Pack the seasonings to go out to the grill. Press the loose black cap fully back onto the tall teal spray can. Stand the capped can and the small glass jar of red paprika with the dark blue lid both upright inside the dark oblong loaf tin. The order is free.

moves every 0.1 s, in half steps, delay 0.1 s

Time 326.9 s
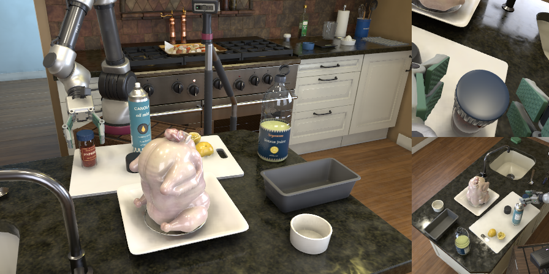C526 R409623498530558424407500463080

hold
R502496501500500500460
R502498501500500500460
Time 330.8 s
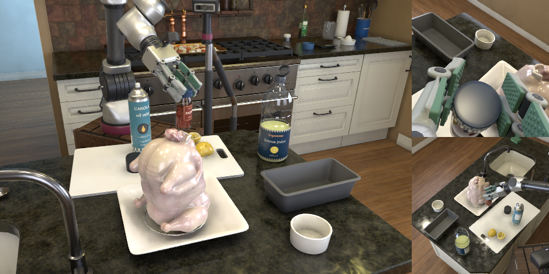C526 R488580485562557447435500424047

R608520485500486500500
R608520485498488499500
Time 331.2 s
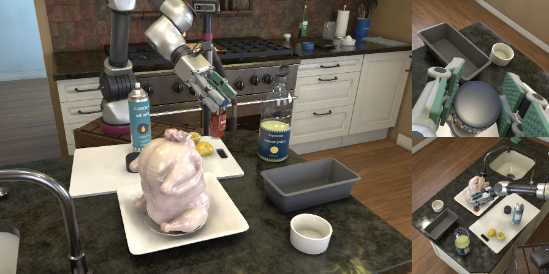C526 R512585481567558453442500418047

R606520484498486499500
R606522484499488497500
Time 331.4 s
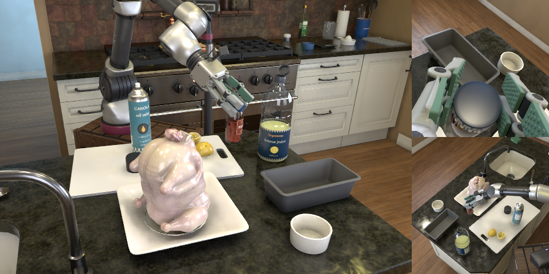C526 R524587479569558456447500415047

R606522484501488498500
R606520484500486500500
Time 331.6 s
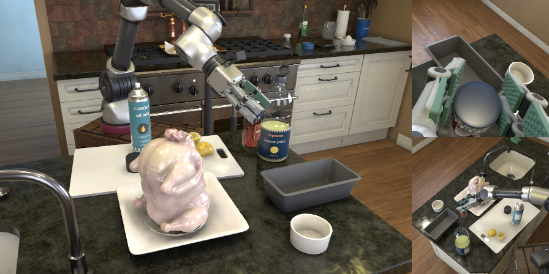C526 R535590477571558460450501413047

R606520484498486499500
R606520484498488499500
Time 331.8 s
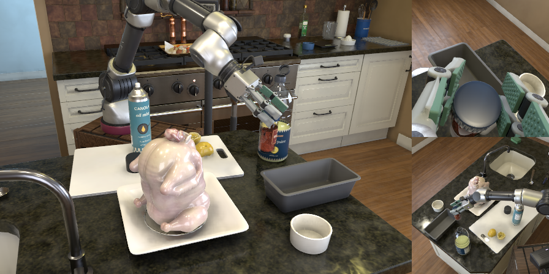C526 R547592475573558464455501411047

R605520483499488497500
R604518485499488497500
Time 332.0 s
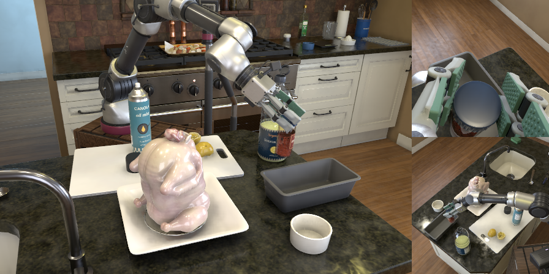C526 R559595473574558467459501409047

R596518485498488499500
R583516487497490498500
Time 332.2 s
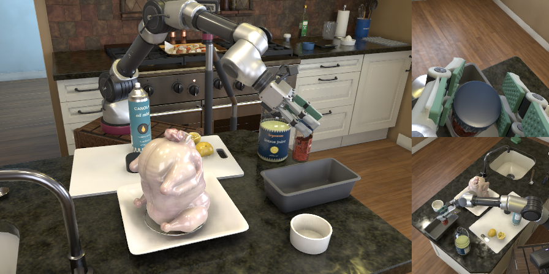C526 R570597472576558471463501407047

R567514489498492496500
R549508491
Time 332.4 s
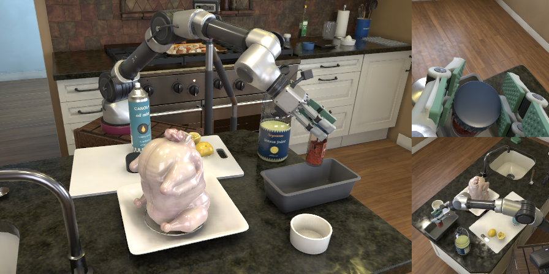C526 R578599470577558473467500406047

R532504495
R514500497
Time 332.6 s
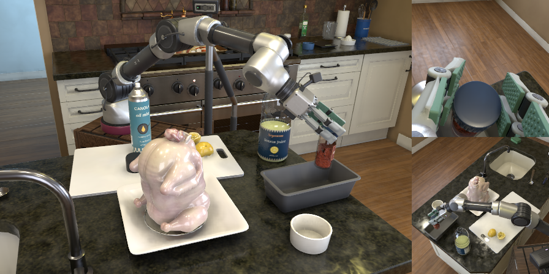C526 R584600469578557474468501405047

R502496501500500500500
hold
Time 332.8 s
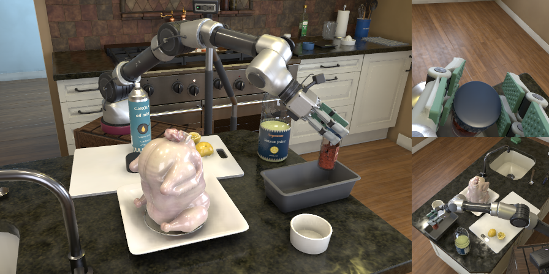C526 R585601469578557474468501405047

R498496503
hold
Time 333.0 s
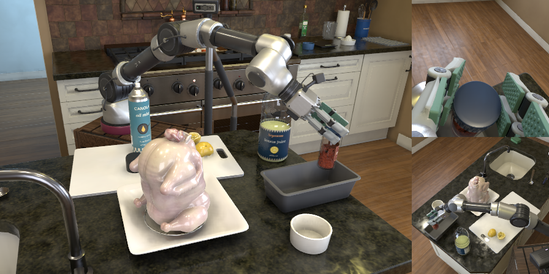C526 R585600469578557474468501405047

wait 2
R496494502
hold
